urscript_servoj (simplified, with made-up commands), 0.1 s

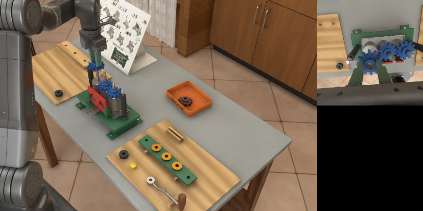R joints -34 39 66 0 74 40, 570 261 230, 0 0 -100, -12 -99 0, 27. Torso joints 443. Base. Camera -76 -620 994, 55 48 -68, 66 -75 1
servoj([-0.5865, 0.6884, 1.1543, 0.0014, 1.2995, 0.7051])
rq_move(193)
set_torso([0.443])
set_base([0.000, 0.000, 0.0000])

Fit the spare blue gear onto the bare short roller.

servoj([-0.5874, 0.6929, 1.1672, 0.0010, 1.2839, 0.7074])
rq_move(253)
set_base([0.000, 0.000, -0.0001])
